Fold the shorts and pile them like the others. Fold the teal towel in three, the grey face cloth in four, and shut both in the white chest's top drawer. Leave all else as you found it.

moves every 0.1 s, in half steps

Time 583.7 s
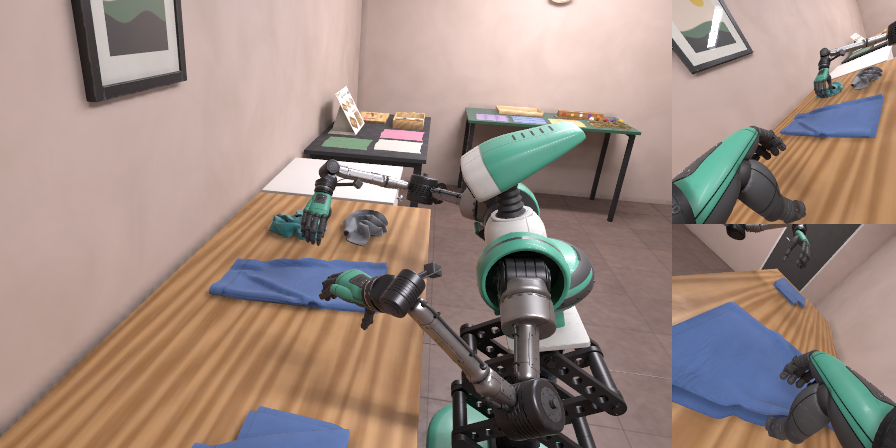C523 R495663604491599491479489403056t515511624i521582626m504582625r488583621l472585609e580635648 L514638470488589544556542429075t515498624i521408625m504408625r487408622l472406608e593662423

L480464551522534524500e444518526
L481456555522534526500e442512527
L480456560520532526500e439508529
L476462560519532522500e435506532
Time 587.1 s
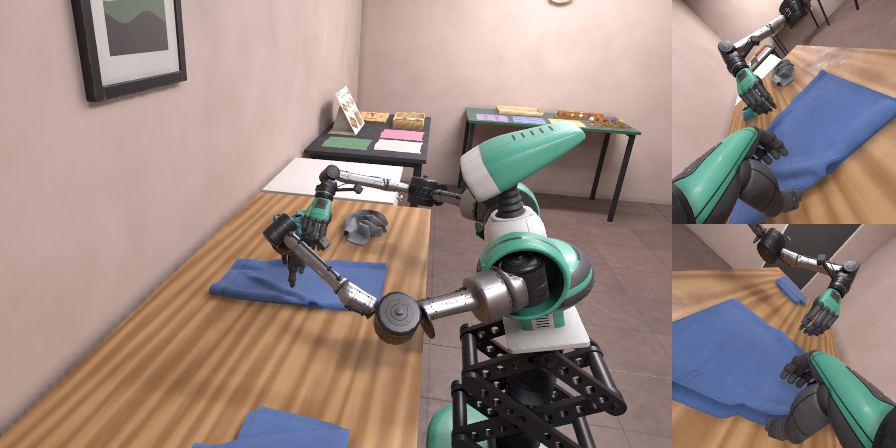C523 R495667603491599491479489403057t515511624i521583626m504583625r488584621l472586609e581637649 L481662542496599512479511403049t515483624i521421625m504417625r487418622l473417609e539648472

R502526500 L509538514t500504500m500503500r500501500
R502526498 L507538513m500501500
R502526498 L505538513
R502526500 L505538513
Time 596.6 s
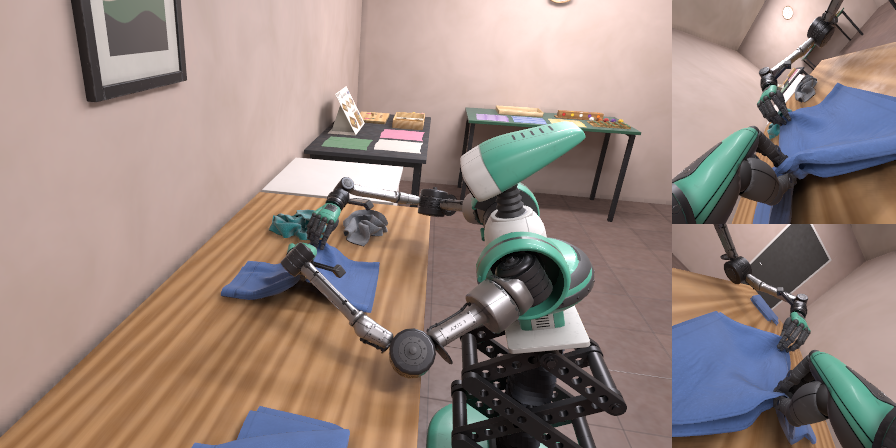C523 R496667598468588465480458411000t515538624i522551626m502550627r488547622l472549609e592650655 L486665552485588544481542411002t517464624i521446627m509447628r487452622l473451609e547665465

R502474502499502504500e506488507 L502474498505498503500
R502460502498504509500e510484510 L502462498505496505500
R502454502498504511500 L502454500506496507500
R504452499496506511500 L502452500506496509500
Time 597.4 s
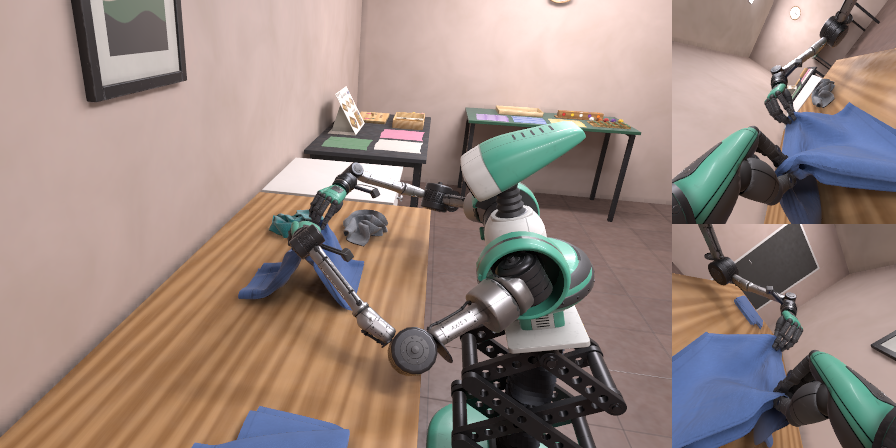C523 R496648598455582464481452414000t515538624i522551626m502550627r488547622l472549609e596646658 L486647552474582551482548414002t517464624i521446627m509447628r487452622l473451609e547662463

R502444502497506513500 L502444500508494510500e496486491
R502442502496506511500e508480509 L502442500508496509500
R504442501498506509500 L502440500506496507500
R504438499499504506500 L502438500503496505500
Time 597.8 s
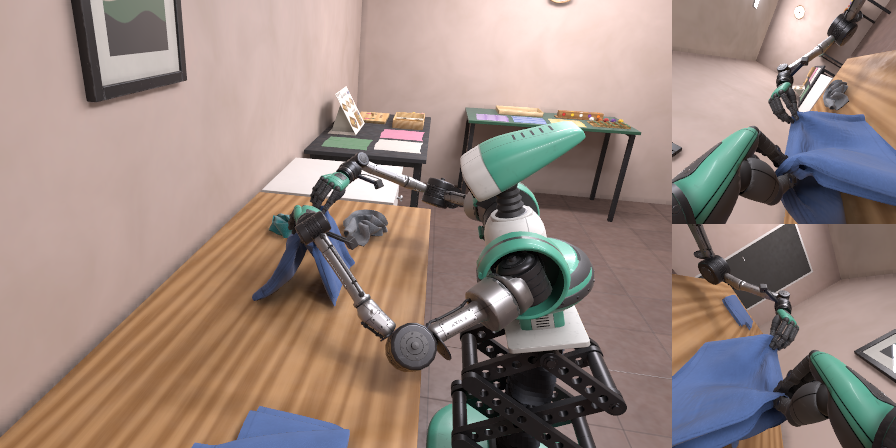C523 R496637598448578465481449416000t515538624i522551626m502550627r488547622l472549609e597642660 L486635552467578554482550416002t517464624i521446627m509447628r487452621l473451609e546659462

R504442499499504506500 L502440500503496505500
R502442500499504506500 L502442498503496505500
R502444500499504506500 L503444497503496505500
R502444500499502506500 L504442499503498505500
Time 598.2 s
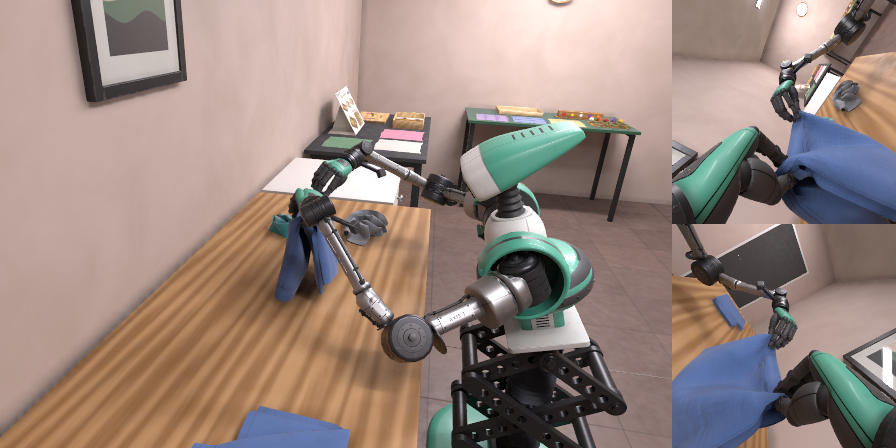C523 R496625598444575466481448417000t515539624i522551626m502550627r488547622l472549609e596639660 L486624551463576554482551416002t517464624i521446627m509446628r487452621l473451609e543654463

R504446499499502506500 L504444499503498505500
R504448499499504506500 L502448500503496505500
R504450501e498476500 L502450498503496503500
R504452501499502504500 L502452498503496503500
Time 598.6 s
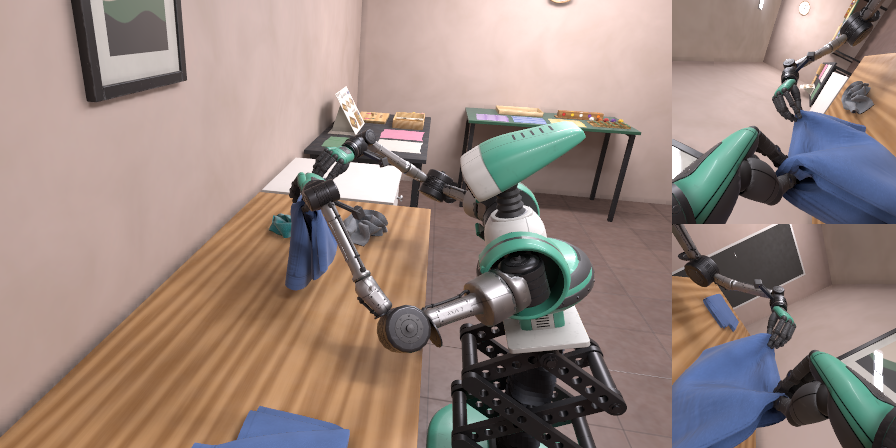C523 R496615598441573467481447417000t515539624i522551626m502550627r488547622l472549609e594635659 L486613551460573555482553417002t517464624i521446627m509446628r487452621l473451609e541650465

R502454502499502504500 L502454500503498503500
R502466500501502504500 L502466500503498503500
R502480500 L502482500
hold
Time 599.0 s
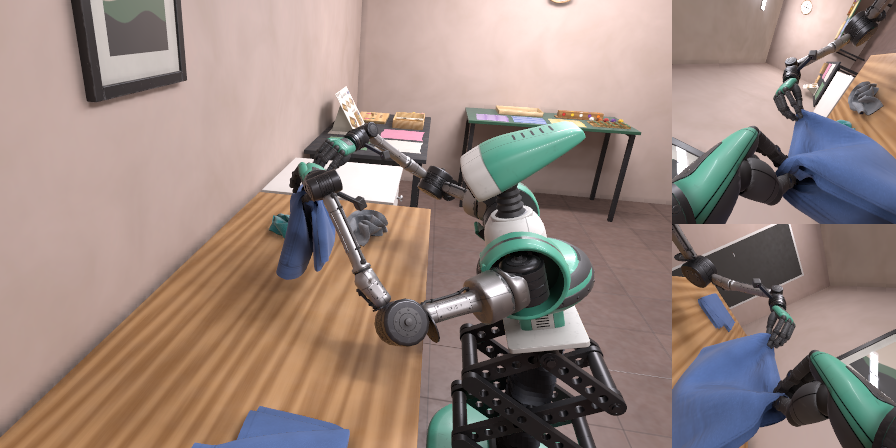C523 R497609598439572467482447417000t515539624i522551626m502550627r488547622l472549609e593632659 L486608551458572556482553417002t517464624i521446627m509446628r487452621l473451609e540646466

hold
hold
hold
hold
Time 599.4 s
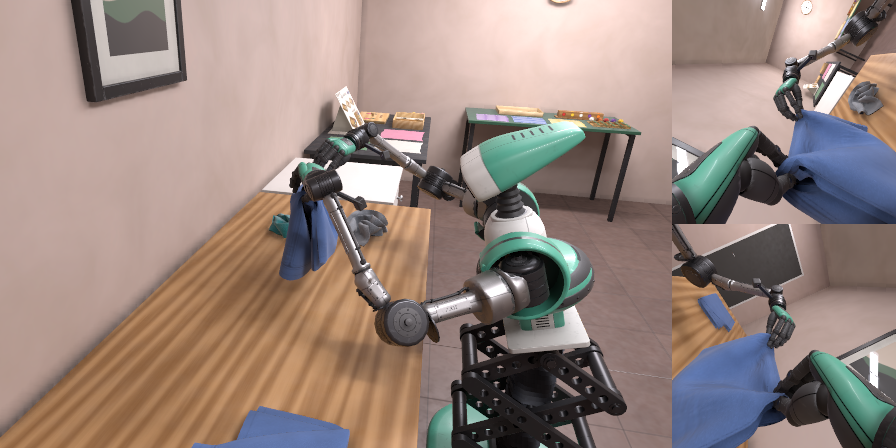C523 R496609598439572467482447417000t515539624i522551626m502550627r488547622l472549609e593632659 L486608551458572556482553417002t517464624i521446627m509446628r487452621l473451609e540646466

hold
hold
hold
hold
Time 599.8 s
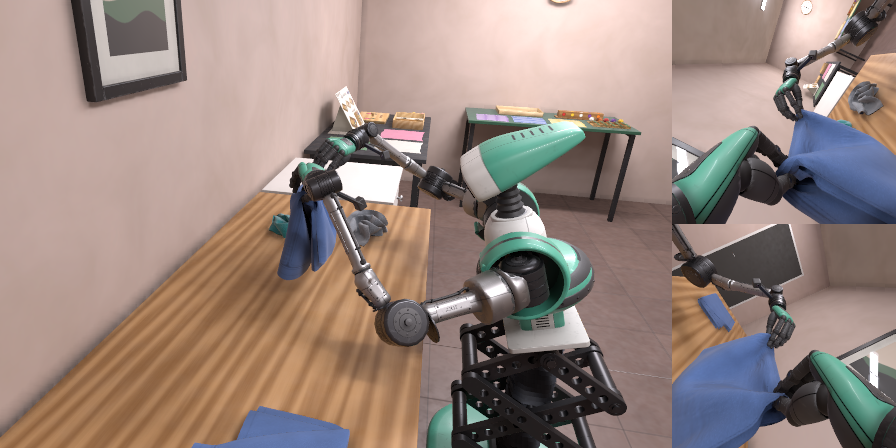C523 R496609598439572467482447417000t515539624i522551626m502550627r488547622l472549609e593632659 L486608551458572556482553417002t517464624i521446627m509446628r487452621l473451609e540647466

hold
hold
hold
hold
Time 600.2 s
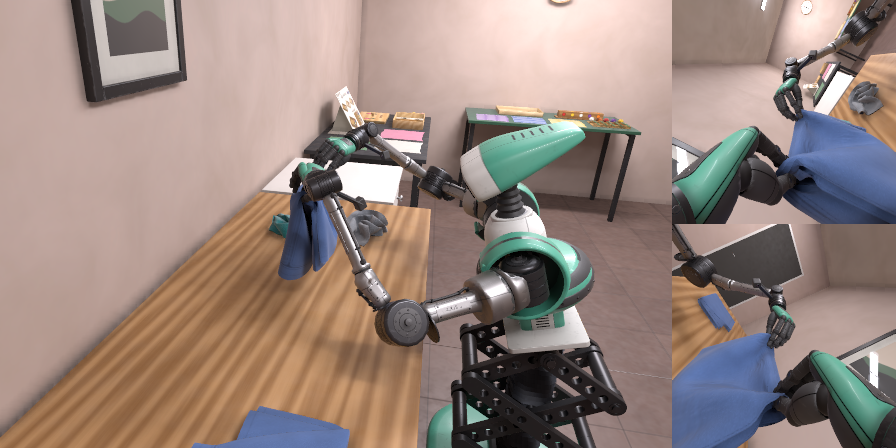C523 R496609598439572467482447417000t515539624i522551626m502550627r488547622l472549609e593632659 L486608551458572556482553417002t517464624i521446627m509446628r487452621l473451609e540647466

hold
hold
hold
hold
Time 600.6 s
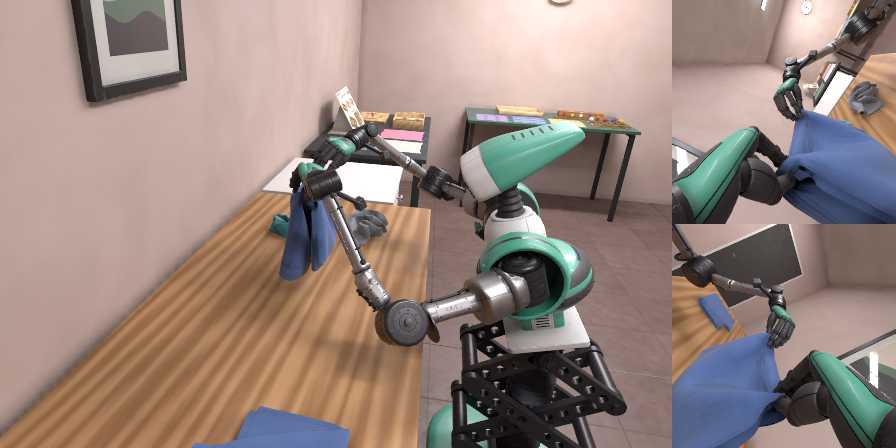C523 R496609598439572467482447417000t515539624i522551626m502550627r488547622l472549609e593632659 L486608551458572556482553417002t517464624i521446627m509446628r487452621l473451609e540647466

hold
hold
hold
hold
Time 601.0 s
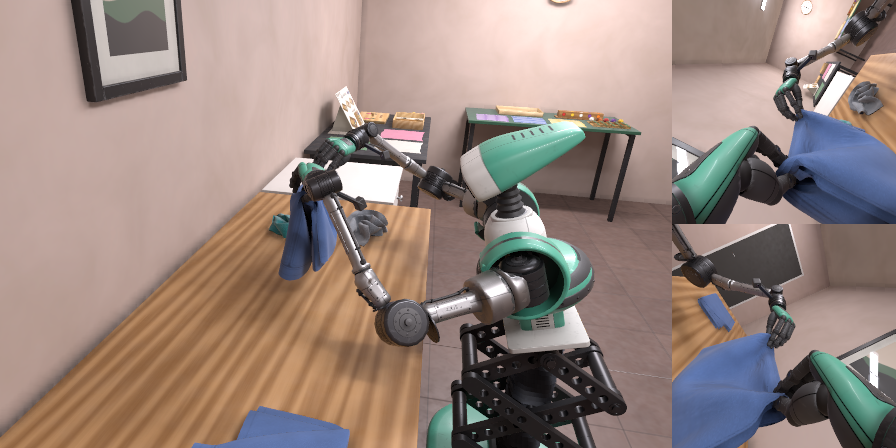C523 R496609598439572467482447417000t515539624i522551626m502550627r488547622l472549609e593632659 L486608551458572556482553417002t517464624i521446627m509446628r487452621l473451609e540647466

hold
hold
hold
hold
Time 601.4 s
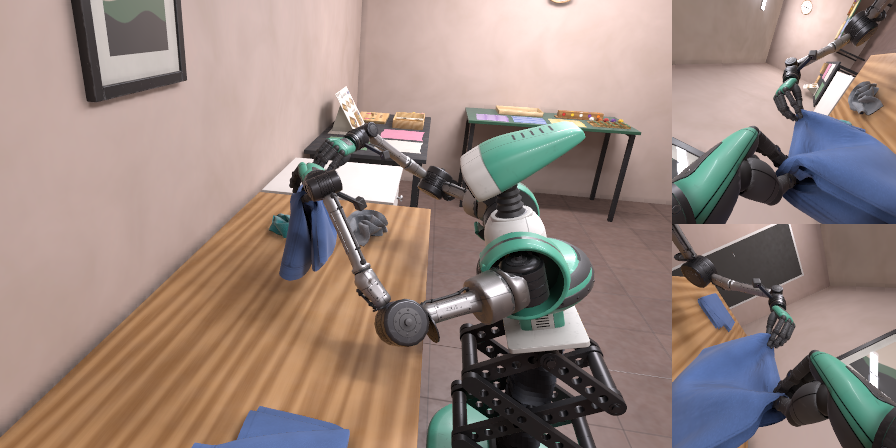C523 R496609598439572467482447417000t515539624i522551626m502550627r488547622l472549609e593632659 L486608551458572556482553417002t517464624i521446627m509446628r487452621l473451609e540647466

hold
hold
hold
hold
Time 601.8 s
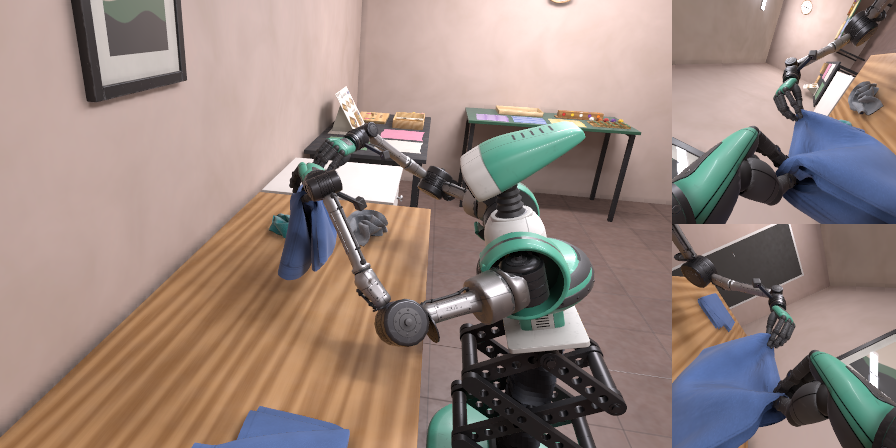C523 R496609598439572467482447417000t515539624i522551626m502550627r488547622l472549609e593632659 L486608551458572556482553417002t517464624i521446627m509446628r487452621l473451609e540647466

hold
hold
hold
hold
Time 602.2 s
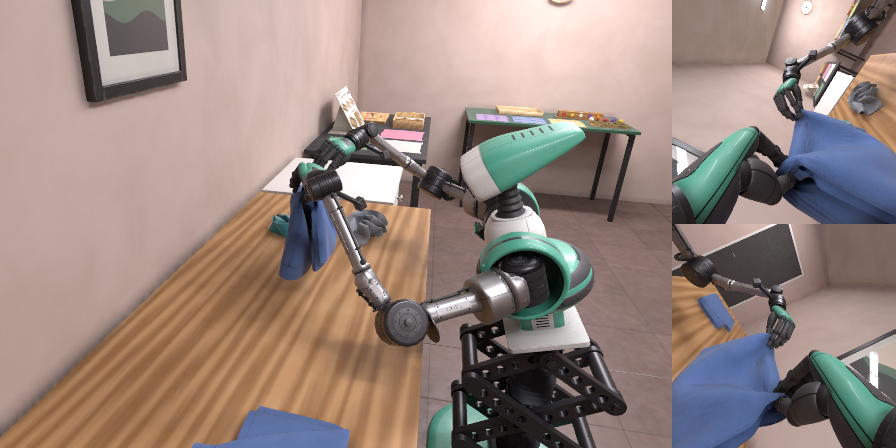C523 R496609598439572467482447417000t515539624i522551626m502550627r488547622l472549609e593632659 L486608551458572556482553417002t517464624i521446627m509446628r487452621l473451609e540647466

hold
hold
hold
hold
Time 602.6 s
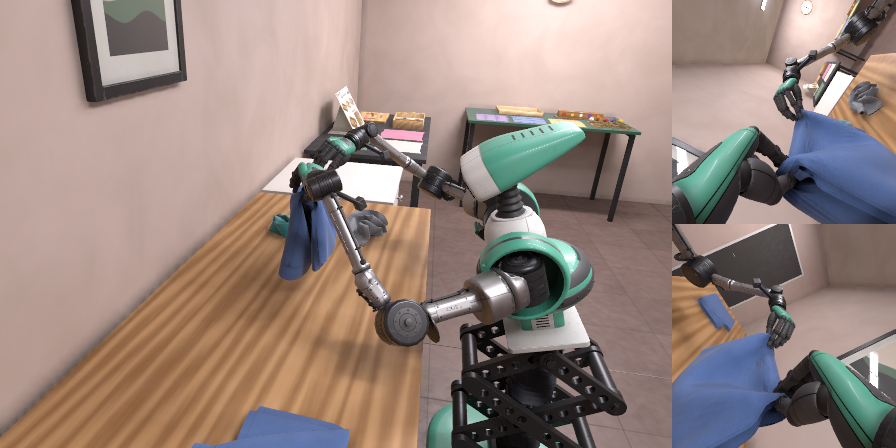C523 R496609598439572467482447417000t515539624i522551626m502550627r488547622l472549609e593632659 L486608551458572556482553417002t517464624i521446627m509446628r487452621l473451609e540647466

hold
hold
hold
hold
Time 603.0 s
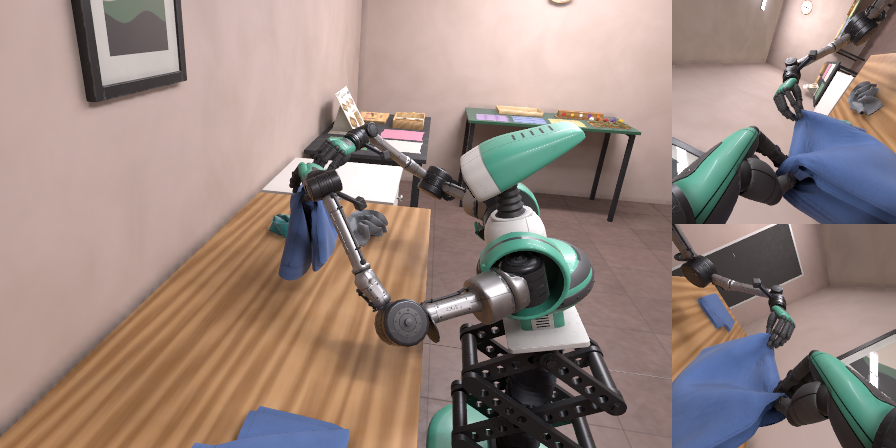C523 R496609598439572467482447417000t515539624i522551626m502550627r488547622l472549609e593632659 L486608551458572556482553417002t517464624i521446627m509446628r487452621l473451609e540647466

hold
hold
hold
hold
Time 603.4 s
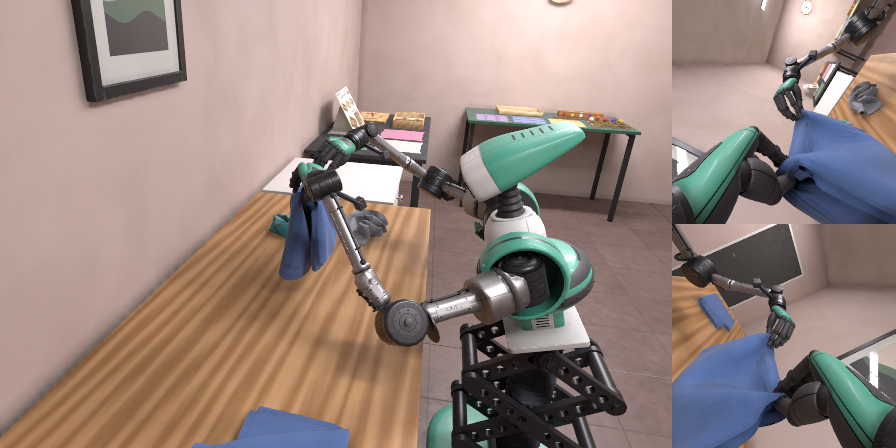C523 R496609598439572467482447417000t515539624i522551626m502550627r488547622l472549609e593632659 L486608551458572556482553417002t517464624i521446627m509446628r487452621l473451609e540647466

hold
hold
hold
hold
hold
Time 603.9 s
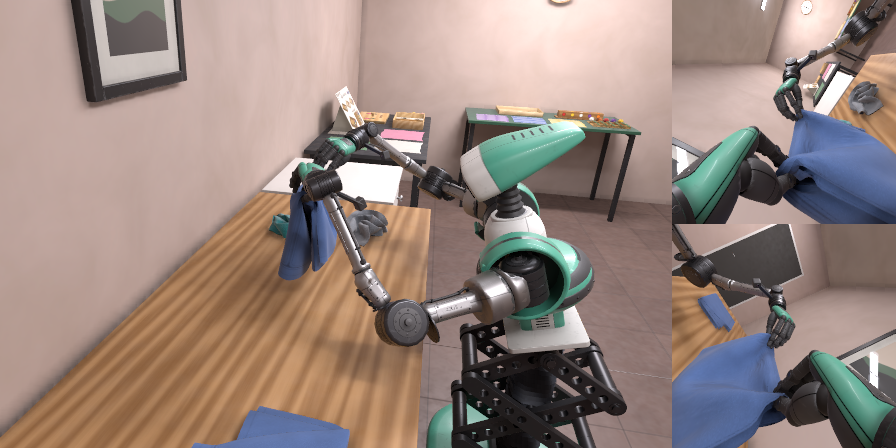C523 R496609598439572467482447417000t515539624i522551626m502550627r488547622l472549609e593632659 L486608551458572556482553417002t517464624i521446627m509446628r487452621l473451609e540647466

hold
hold
hold
hold
hold
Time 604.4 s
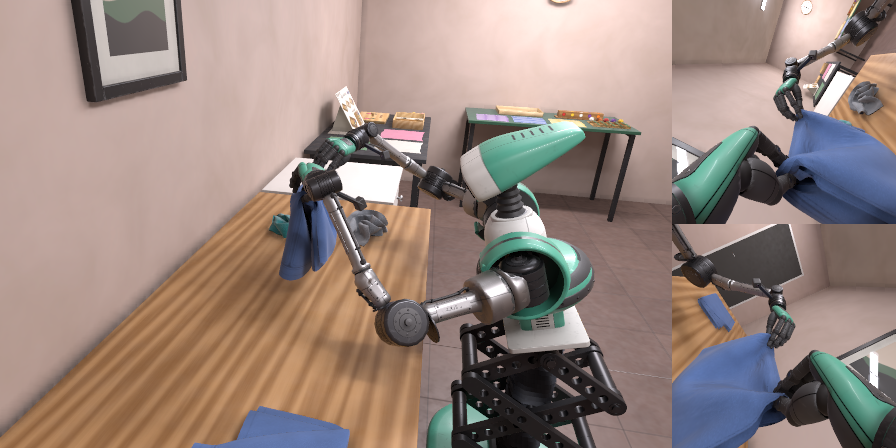C523 R496609598439572467482447417000t515539624i522551626m502550627r488547622l472549609e593632659 L486608551458572556482553417002t517464624i521446627m509446628r487452621l473451609e540647466

B500502500
B499507500
B498514500
B497521500
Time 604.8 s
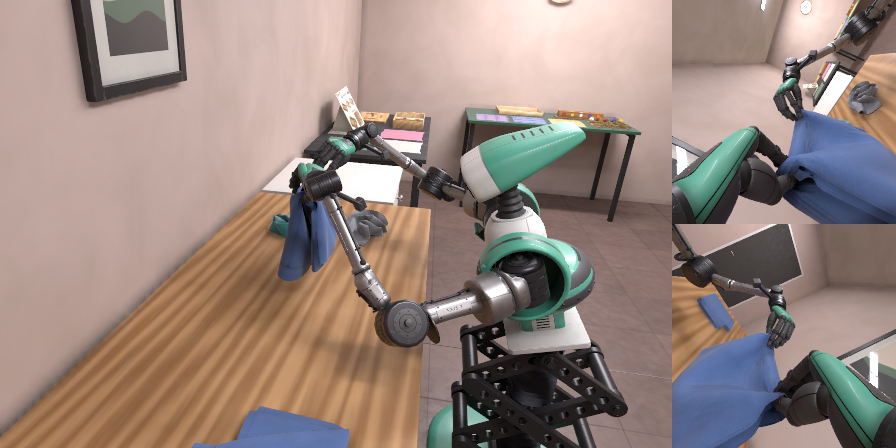C523 R496610596439572467482447417000t515539624i522551626m502550627r488547622l472549609e593632656 L486608550458572555482553417002t517464624i521446627m509446628r487452621l473451609e540647463

B497526500
B496532500
B495537500
B495543500
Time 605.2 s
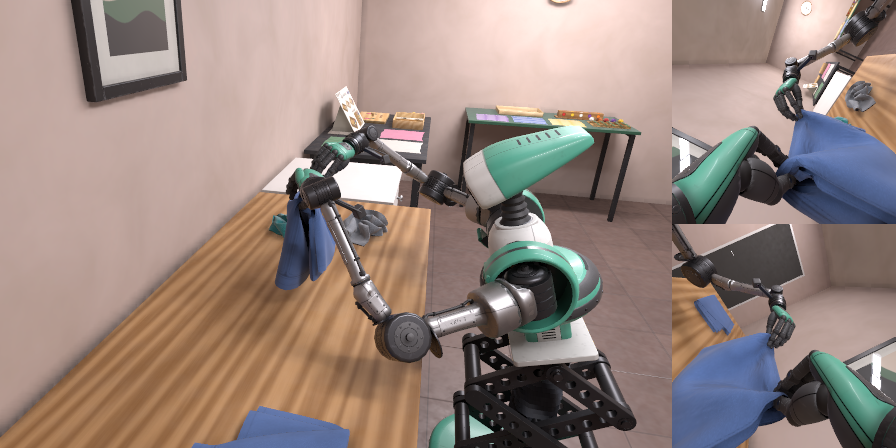C523 R495610583439572467482447417000t515539624i522551626m502550627r488547622l472549609e592632644 L485608537458572555482553417002t517464624i521446627m509446628r487452621l473451609e539646451

B494547500
B494552500
B493556499
B493560499
